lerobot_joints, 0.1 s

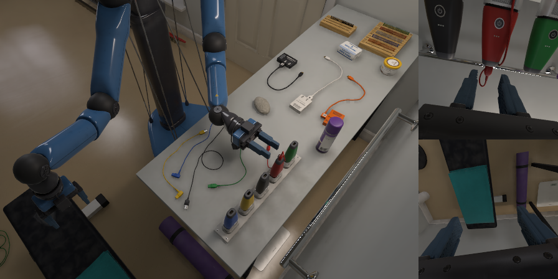R joints 59 44 74 0 -111 -62, 389 -736 111, 6 -10 -99, -4 99 -10, 92. L joints -44 38 48 -97 -45 97, 711 -182 144, 100 0 4, 0 100 0, 36. Torso joints 648. Camera 914 -629 900, -41 38 -83, 72 69 -4
{"right_j1.pos": 59.3, "right_j2.pos": 44.3, "right_j3.pos": 73.6, "right_j4.pos": 0.2, "right_j5.pos": -111.1, "right_j6.pos": -61.7, "right_grip.pos": 98, "left_j1.pos": -44.2, "left_j2.pos": 38.4, "left_j3.pos": 48.3, "left_j4.pos": -97.0, "left_j5.pos": -44.7, "left_j6.pos": 97.3, "left_grip.pos": 38, "t1.pos": 647.8}

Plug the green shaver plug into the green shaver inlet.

{"right_j1.pos": 55.6, "right_j2.pos": 37.5, "right_j3.pos": 85.1, "right_j4.pos": 1.0, "right_j5.pos": -110.9, "right_j6.pos": -61.0, "right_grip.pos": 55, "left_j1.pos": -45.8, "left_j2.pos": 30.8, "left_j3.pos": 65.1, "left_j4.pos": -81.3, "left_j5.pos": -46.6, "left_j6.pos": 79.6, "left_grip.pos": 38, "t1.pos": 647.9}
